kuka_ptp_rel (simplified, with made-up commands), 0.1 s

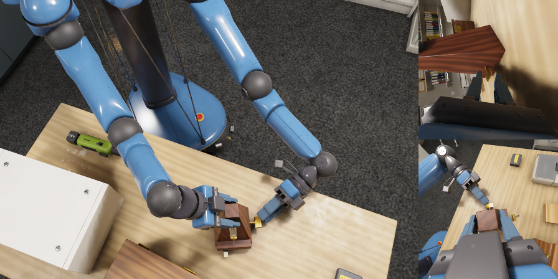R joints -10 68 57 35 -100 -46, 747 32 175, 21 61 -76, 94 -33 0, 51. L joints 10 58 37 70 -88 -5, 765 128 45, 23 -91 -34, 10 37 -92, 29. Torso joints 391. Camera 943 -50 1062, -42 11 -90, 39 92 -7

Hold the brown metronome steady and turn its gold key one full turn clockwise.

R: PTP_REL {A1 0.00, A2 -0.04, A3 0.15, A4 -0.01, A5 -0.07, A6 0.06}
R: GRIP(30.0)
L: PTP_REL {A1 0.04, A2 -0.57, A3 1.06, A4 0.09, A5 0.30, A6 11.73}
